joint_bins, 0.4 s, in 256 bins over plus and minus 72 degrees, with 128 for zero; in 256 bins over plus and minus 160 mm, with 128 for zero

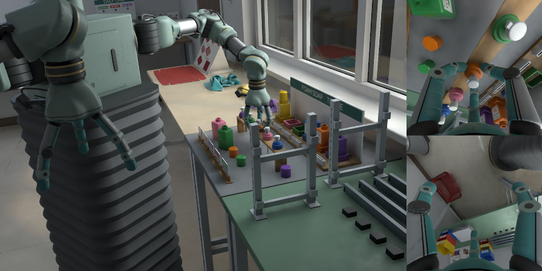R joints 99 55 -81 112 -125 130 102, 437 -284 334, 0 0 -100, 0 100 0, 142, tips 0 -82 147, 71 41 147, -71 41 147. L joints 90 102 -118 114 -124 76 110, 236 544 79, 0 0 -100, -45 90 0, 30, tips 0 21 147, 20 -12 147, -21 -12 146. Torso joints 426. Base. Camera 1024 -613 620, -63 68 -37, 76 65 -9

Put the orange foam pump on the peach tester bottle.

128 128 128 128 128 128 128 255 128 128 128 128 128 128 128 128 128 131 132 137 132 127 142 121 24 128 124 126 124 130 125 132 130 126 128 128 128 128
